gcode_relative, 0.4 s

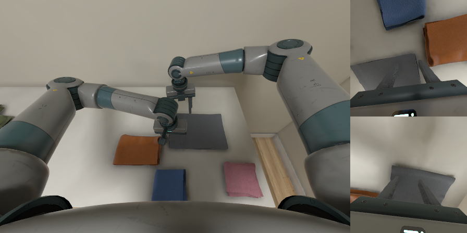R 572 -39 896, -7 -10 -99, 7 -99 10, 70. L 418 4 870, 6 -10 -99, 9 99 -9, 70. Base. Head 0 55. Camera 129 0 1488, 57 0 -82, 0 -100 0

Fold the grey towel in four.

T1 G91 G1 X-0.4 Y30.1 Z-23.7 A-0.3 B-0.1 C-1.8 S69.7
T2 G91 G1 X0.7 Y0.3 Z-4.6 A-0.4 B0.0 C1.8 S69.7
